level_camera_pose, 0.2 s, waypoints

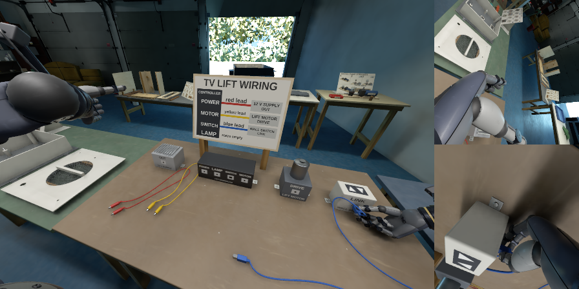R 506 479 325, -86 11 49, 9 99 -7, 6, tips 14 38 124, 24 59 125, 3 60 124, -10 41 57, -22 41 52. L -318 110 440, 22 11 97, 90 -40 -17, 96, tips 15 12 123, 21 -106 124, 4 -106 125, -13 -107 122, -28 -104 102. Base. Head 19 32. Camera 526, 0 53 85, 100 0 0
R627620331414511549509599493006t500500500i500500500m500500500r500500500l500500500 L421527360522511597590460483096t500500500i500500500m500500500r500500500l500500500 B500500500 E500500

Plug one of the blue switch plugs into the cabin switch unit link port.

R627620333414511549509599493000t508543473i495475488m502479488l500501499 L421528360
